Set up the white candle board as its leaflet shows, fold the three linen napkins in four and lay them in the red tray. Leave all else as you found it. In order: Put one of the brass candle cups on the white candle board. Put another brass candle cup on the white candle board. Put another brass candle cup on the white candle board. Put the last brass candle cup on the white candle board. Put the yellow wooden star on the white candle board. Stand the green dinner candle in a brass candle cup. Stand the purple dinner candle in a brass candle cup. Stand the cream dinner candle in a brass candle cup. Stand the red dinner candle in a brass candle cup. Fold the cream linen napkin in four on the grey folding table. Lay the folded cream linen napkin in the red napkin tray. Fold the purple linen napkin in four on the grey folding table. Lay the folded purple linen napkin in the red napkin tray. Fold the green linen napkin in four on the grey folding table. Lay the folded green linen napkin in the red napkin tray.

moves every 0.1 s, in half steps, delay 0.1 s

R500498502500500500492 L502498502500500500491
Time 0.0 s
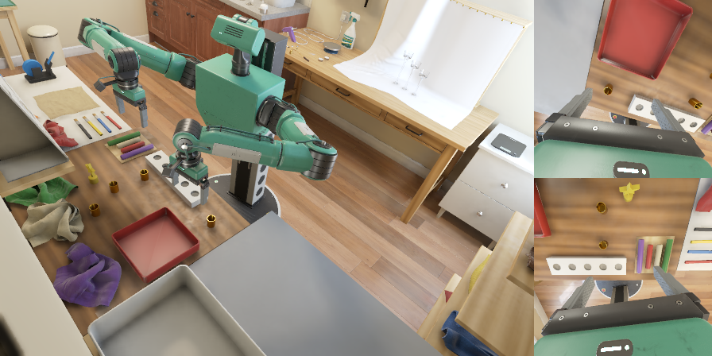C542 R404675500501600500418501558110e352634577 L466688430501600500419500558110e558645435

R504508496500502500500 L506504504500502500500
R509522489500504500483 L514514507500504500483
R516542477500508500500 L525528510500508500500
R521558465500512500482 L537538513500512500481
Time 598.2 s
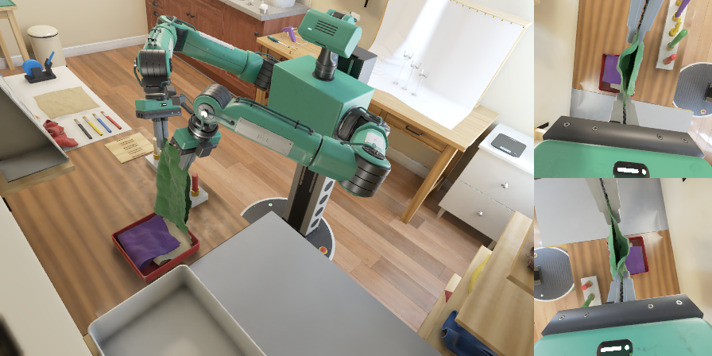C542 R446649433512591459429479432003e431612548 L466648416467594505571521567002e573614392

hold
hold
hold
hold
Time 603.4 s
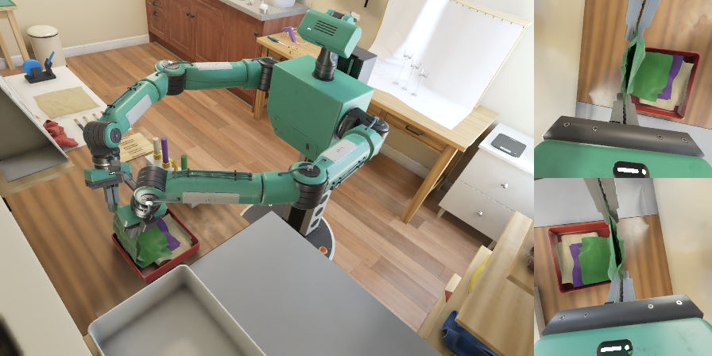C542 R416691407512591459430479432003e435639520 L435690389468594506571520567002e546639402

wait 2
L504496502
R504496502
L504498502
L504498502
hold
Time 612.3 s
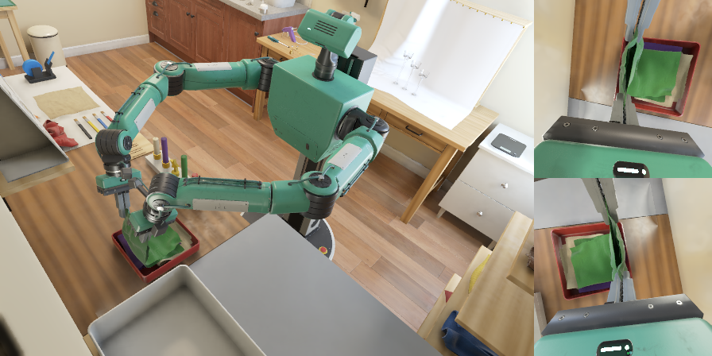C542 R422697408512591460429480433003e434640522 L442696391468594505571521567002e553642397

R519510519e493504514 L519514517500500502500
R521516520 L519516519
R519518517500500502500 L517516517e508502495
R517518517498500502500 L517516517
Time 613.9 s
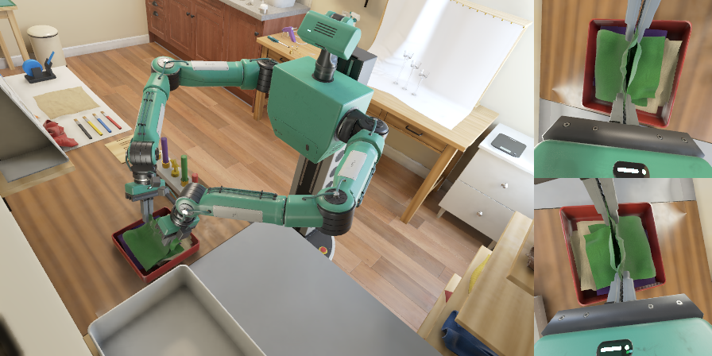C542 R433715420508589456430473434003e428644535 L453714402463593501570527566002e565647390

L504506504
hold
hold
hold
R502500500498500502500 L502500502498500502500
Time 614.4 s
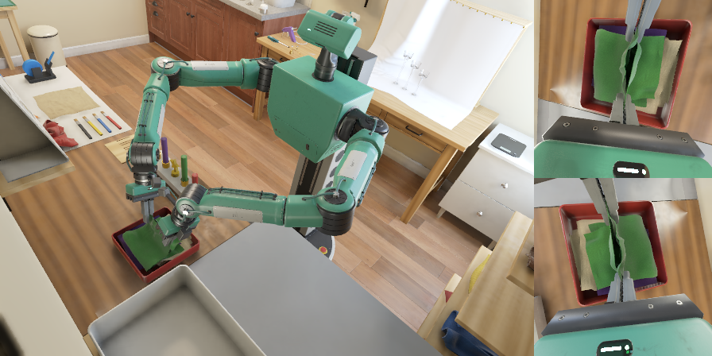C542 R433716420508589456430473434003e428644536 L453715403463593501570527566002e565647390

R502504500 L502502502
R502506502498500504500 L502506500498500504500
R502508502498500504500 L502508500496500504500
R504508502496500504500 L504508502496500504500
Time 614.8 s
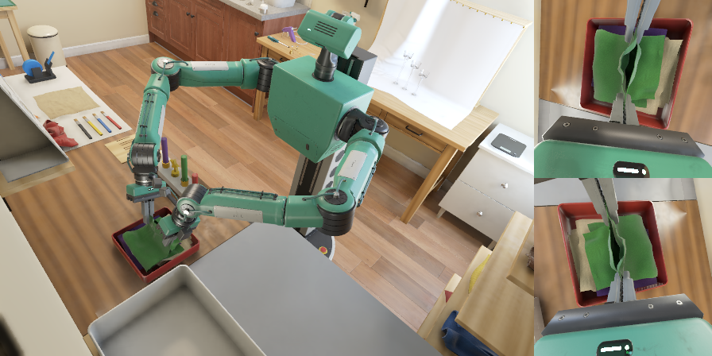C542 R433717420507589454430471434003e428645536 L453716403462592500569529566002e565648389

R502506502 L502506502498500504500
R500504504498500502500 L502504502498500504500
R502502502 L502502502
R502500502500500502500
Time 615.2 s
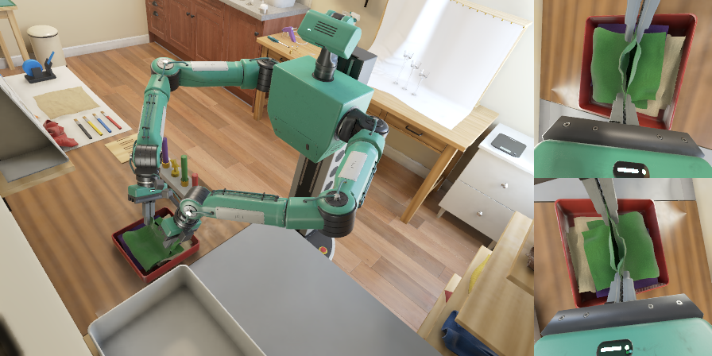C542 R433719420505588452431469435003e427645537 L453718403459591498569532565002e566649389

hold
hold
R502496500500500500515 L502496502500500500516
R502494500
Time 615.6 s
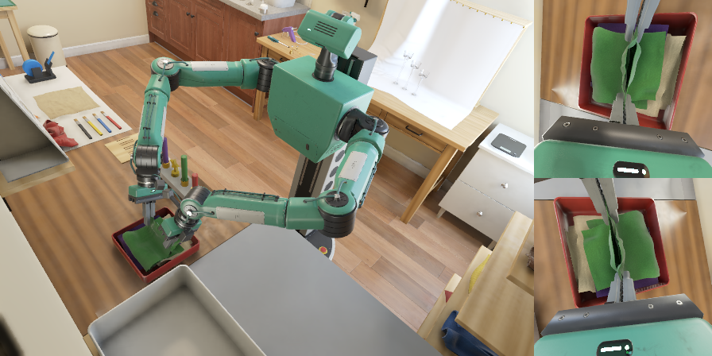C542 R433719420504588452431468435003e427645537 L453719403459591497568533565002e566649389

hold
L502496500
R502498502
hold
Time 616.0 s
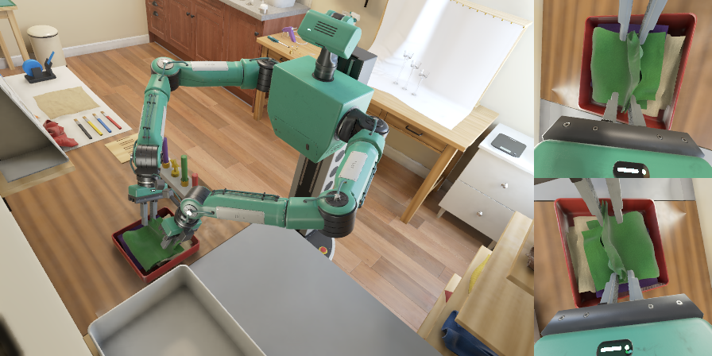C542 R434719420504588452431468435018e427645537 L453718403459591497569533565018e566649389

hold
R504492504 L504494504
R508488507 L508488507
R511482511 L509480511
R513476513 L513476513
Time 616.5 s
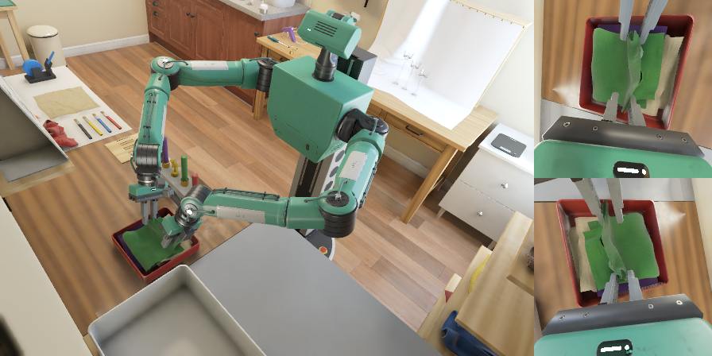C542 R434718421504588452431468435018e427644537 L454717403459591497568533565018e567648389

R515474513 L513474513
R515472513 L513470513
R513470511 L511470511
R509470511500500498500e500482504 L511470511502500498500
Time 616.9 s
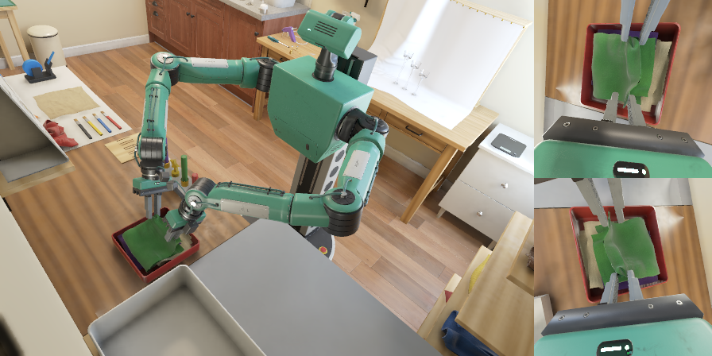C542 R437712423504588452431468435018e426641540 L456712406459591497568533565018e569645388

R509470509502500498500e500486504 L509470509
R508468507502500498500e500490502 L508468507502500498500
R508470507e502488498 L506468506
R506468504502498498500 L504468504502500498500
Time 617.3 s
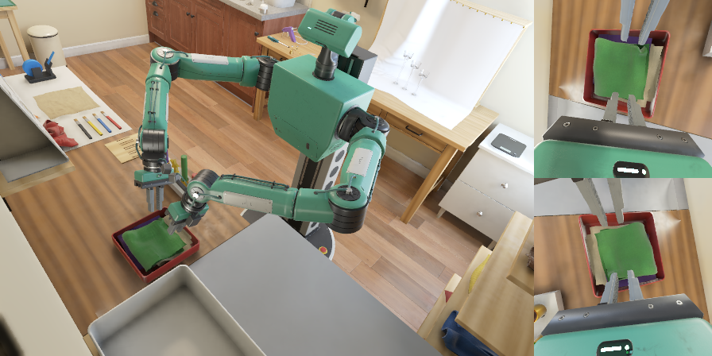C542 R438706425505588453431470435018e426637542 L458705407460592498569531566018e570641387

R504468504 L504466502
R502466502502500498500 L504464502502500498500e494480504
R504466502 L504468504502500496500
R504466502502500498500 L504468502
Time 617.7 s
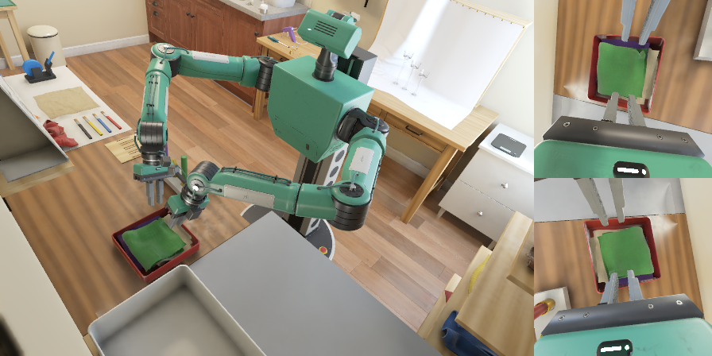C542 R439699425507589455431472434018e426634542 L458698408462592500569529566018e570638387

R504468502 L502468502502500498500
R502468502502500498500 L502466502
R502468502502500498500 L502466502502500498500
R504468502502500498500 L504468502502500498500
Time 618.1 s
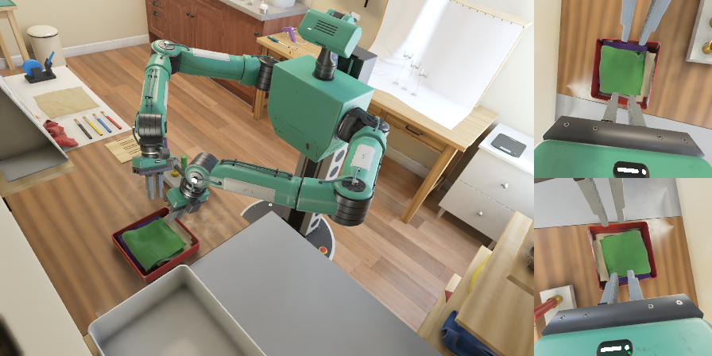C542 R439692426508589456430473433018e427631543 L459691408463593501570527566018e570635388

R504472502502500498500 L504472502502500498500
R502474502502500498500 L502476502
R502480502 L502482502
R502488502 L502488502
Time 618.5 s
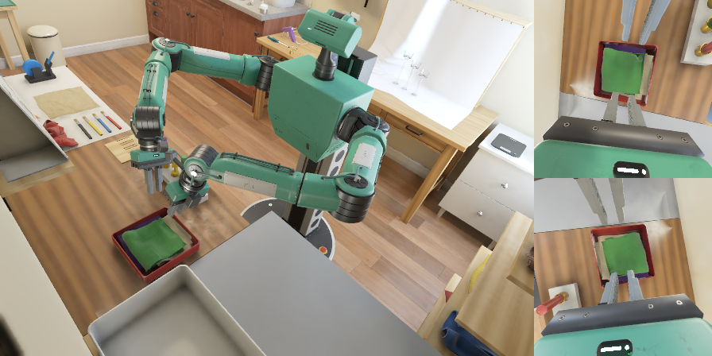C542 R439686426510590457430476433018e427629542 L459685408464593502570525567018e570633388

L502492502
hold
R502498500
hold
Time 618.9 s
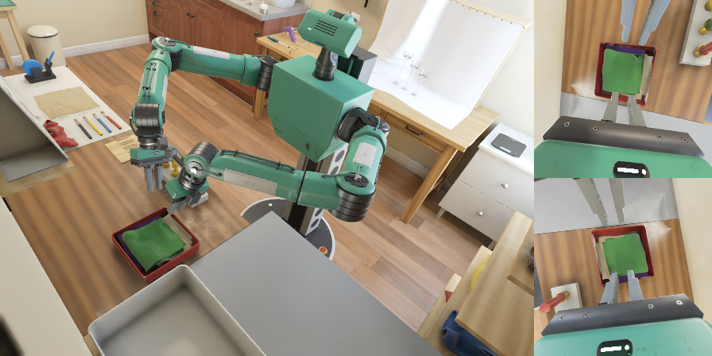C542 R439685426510590457430476433018e427629543 L459684409465593502570525567018e570632388

hold
R502498502
R504490504500500500508e502494496 L504492502502500498507
R508476505500500498500e504484498 L508478505
R516460507500500498514e504482498 L514458507500500500515e504478502
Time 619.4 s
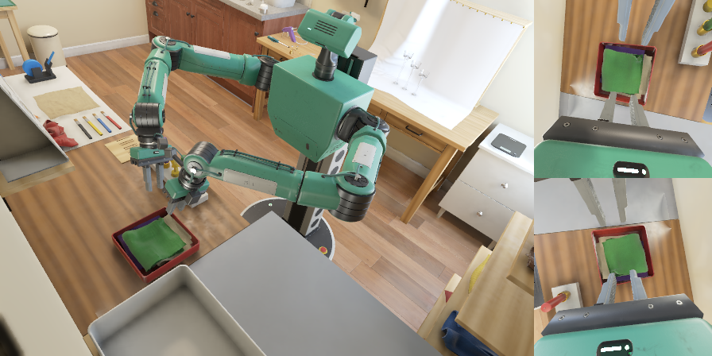C542 R440684426510590458430476433026e427628543 L459683409465594503570524567025e570632388

R521444510502500498500 L519442509500500500500e508470503
R523434514502500498517 L523432512502500498517e510470503
R523428512502500498500 L525428512e510470503
R527430514502500498512 L529430514502500498512e510472503
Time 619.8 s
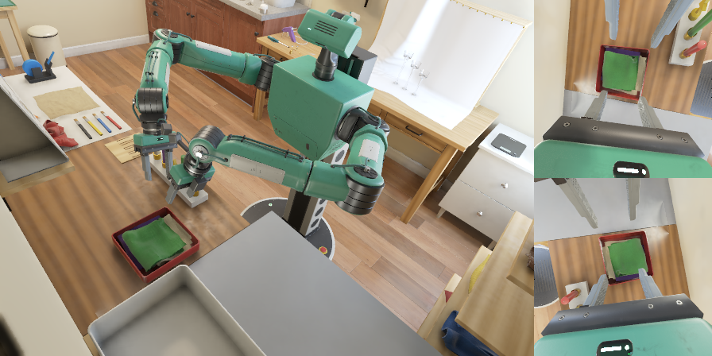C542 R444671428511590459429478433057e428622544 L463670411466594504570523567057e573625389

R535434517 L535434519e516474501
R544442523502500500500 L543440521502500498500e524474500
R556452528 L554450526
R560460531 L560460531
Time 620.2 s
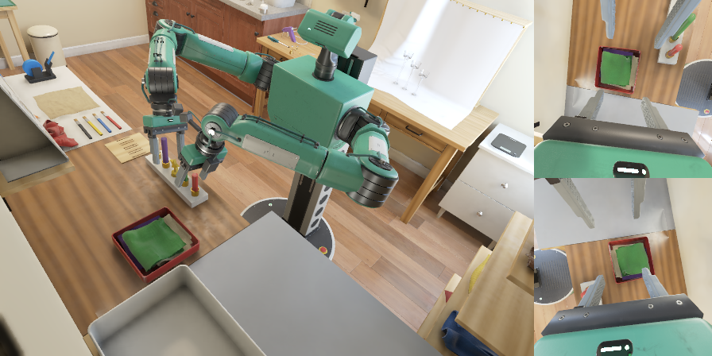C542 R452658432512591460429479433069e430615546 L471657414467594505571521568069e578619389

R562464531 L562464531
R562466533e507474511 L562466533
R562464533e509472511 L562464533
R558468530e509476509 L558466530
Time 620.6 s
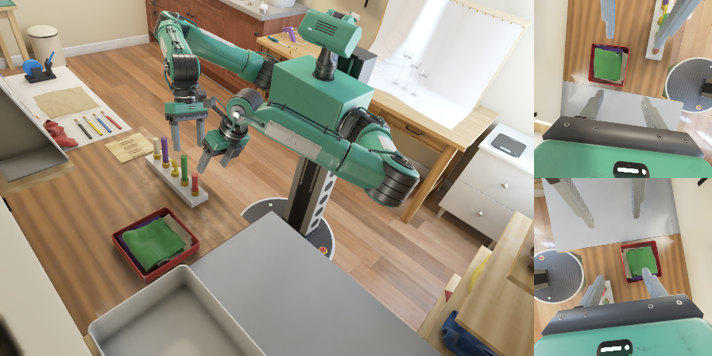C542 R465650438512591460429479433069e432609549 L485649421467594505571521568069e588615387

R552472528e508482505 L550470526
R541478521e506486502 L539478521
R527486514e504490500 L527484516
R515490509 L515490511
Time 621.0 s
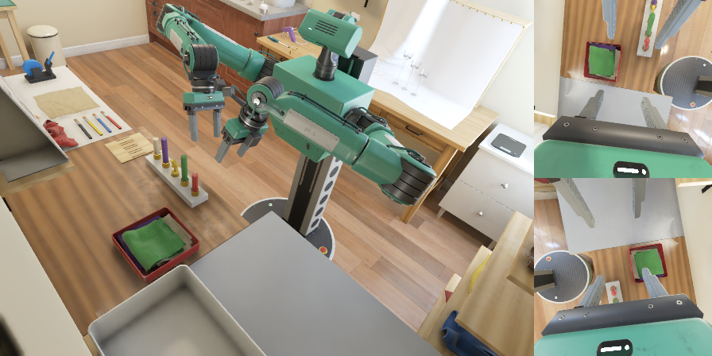C542 R476644443512591459429479433069e434604551 L495643426467594505571521568069e596612387

hold
L502498502
hold
hold
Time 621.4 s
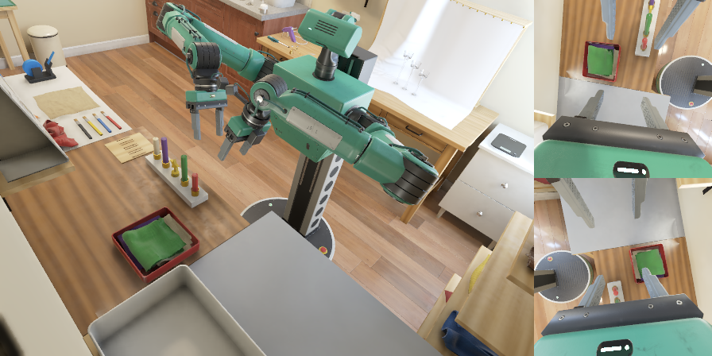C542 R477644444512591460429479433069e434603552 L496643427468594505571521568069e597611387

hold
hold
hold
hold
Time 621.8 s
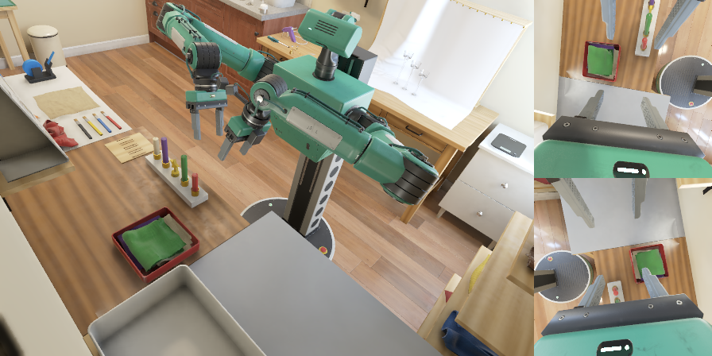C542 R477644444512591460429479433069e434603552 L496643427468594505571521568069e597611387

hold
hold
hold
hold
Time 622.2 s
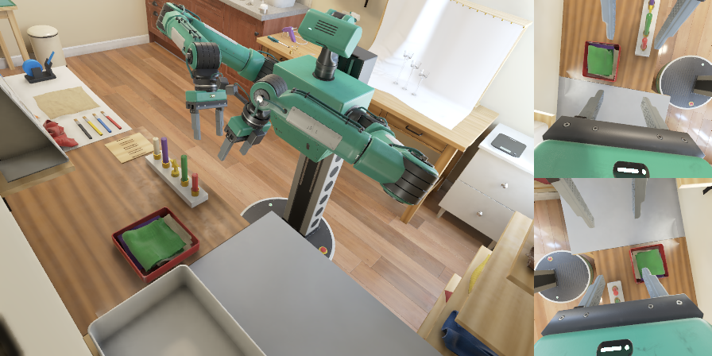C542 R477644444512591460429479433069e434603552 L496643427468594505571521568069e597611387

done
